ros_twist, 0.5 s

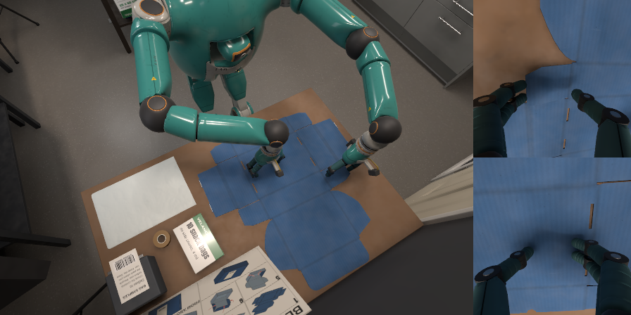R 551 -60 19, 2 -1 -100, 0 -100 1, 59, tips 0 -38 145, 12 38 146, -12 38 146. L 669 160 37, 3 -17 -98, -1 -98 17, 69, tips 0 39 146, 12 -47 147, -12 -47 147. Base. Camera 783 -289 808, -36 18 -92, 42 91 1

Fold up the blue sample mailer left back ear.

right_twist: {linear: {x: 0.000, y: 0.000, z: 0.000}, angular: {x: 0.00, y: 0.00, z: 0.00}}
right_gripper: {position: 0.070}
right_thumb: {thumb_x: 0.000, thumb_y: -0.002, thumb_z: -0.001}
right_index: {index_x: 0.000, index_y: 0.000, index_z: 0.000}
right_middle: {middle_x: 0.000, middle_y: 0.000, middle_z: 0.000}
left_twist: {linear: {x: -0.003, y: -0.126, z: 0.081}, angular: {x: -0.05, y: -0.11, z: 0.00}}
left_gripper: {position: 0.056}
left_thumb: {thumb_x: 0.000, thumb_y: 0.000, thumb_z: 0.000}
left_index: {index_x: 0.000, index_y: 0.012, index_z: -0.002}
left_middle: {middle_x: 0.000, middle_y: 0.005, middle_z: 0.000}
cmd_vel: {linear: {x: 0.000, y: 0.000}, angular: {z: -0.002}}
